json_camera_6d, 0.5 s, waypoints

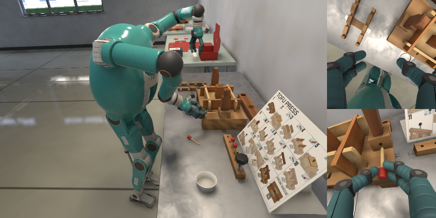R 211 16 1084, 87 36 32, -2 69 -72, 9, tips 0 -14 145, 12 10 145, -12 15 146. L 215 -372 1303, 5 86 51, 43 44 -79, 56, tips 0 37 146, 12 -36 147, -12 -36 146. Base. Camera 1418, -5 -86 -51
{"right": {"position": [0.211, 0.016, 1.084], "rotation": [0.486, -0.623, -0.613, -0.019, 0.693, -0.720], "gripper": 0.009, "thumb": [0.000, -0.014, 0.145], "index": [0.012, 0.010, 0.145], "middle": [-0.012, 0.015, 0.146]}, "left": {"position": [0.215, -0.372, 1.303], "rotation": [0.904, -0.258, 0.342, 0.425, 0.439, -0.792], "gripper": 0.056, "thumb": [0.000, 0.037, 0.146], "index": [0.012, -0.036, 0.147], "middle": [-0.012, -0.036, 0.146]}, "base": [0.000, 0.000, 0.000]}

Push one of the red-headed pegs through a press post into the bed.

{"right": {"position": [0.218, 0.016, 1.086], "rotation": [0.470, -0.638, -0.610, -0.016, 0.685, -0.728], "gripper": 0.000, "thumb": [0.000, -0.009, 0.143], "index": [0.012, 0.010, 0.145], "middle": [-0.012, 0.009, 0.145]}, "left": {"position": [0.215, -0.372, 1.302], "rotation": [0.904, -0.258, 0.342, 0.425, 0.438, -0.792], "gripper": 0.056, "thumb": [0.000, 0.038, 0.146], "index": [0.012, -0.036, 0.147], "middle": [-0.012, -0.036, 0.146]}, "base": [0.000, 0.000, 0.000]}
